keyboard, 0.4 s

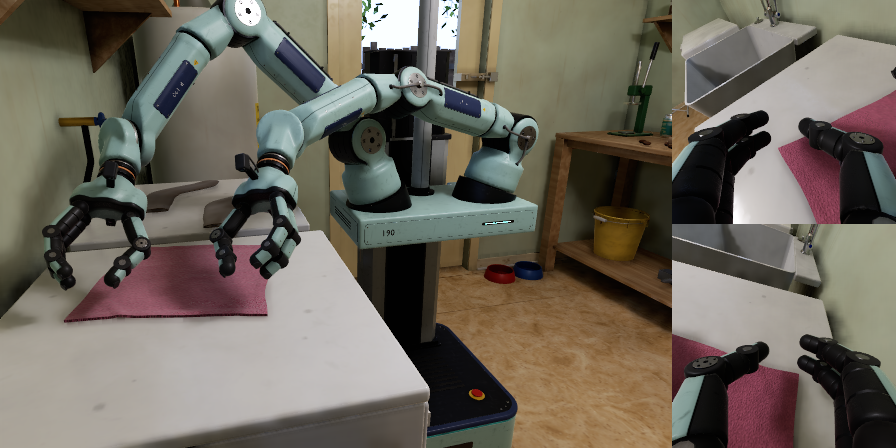R -366 269 602, 8 57 -82, -95 -21 -24, 38, tips 0 -31 177, 15 30 178, -15 30 178. L -138 261 620, -13 57 -81, -93 22 30, 37, tips 0 31 177, 15 -29 178, -15 -29 178. Camera 346, 0 31 95, 100 1 0

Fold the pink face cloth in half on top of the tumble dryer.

R> f7 s1 L> a5 f13 s2 q1
